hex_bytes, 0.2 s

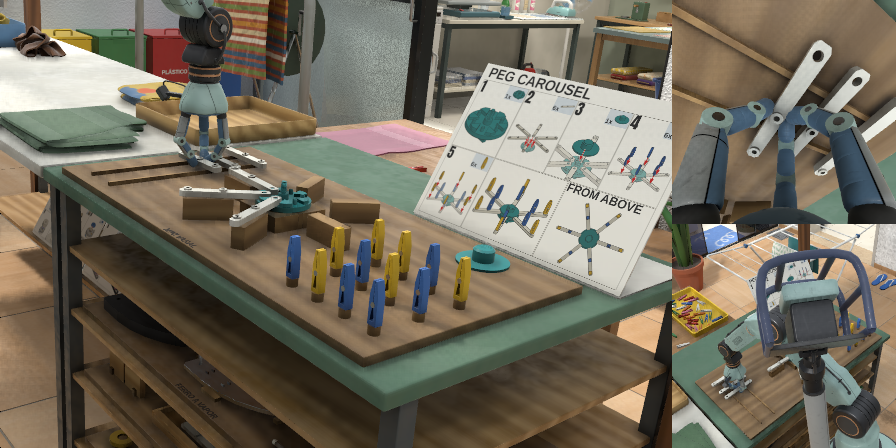R -223 427 1576, 0 100 1, 78 -1 63, 10, tips 0 -20 147, 6 7 143, -7 7 144. Base. Camera 1302, 3 32 95, 100 -8 0

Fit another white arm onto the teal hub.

7EE8056BE800800800FFF800800800800800800800800800800800800
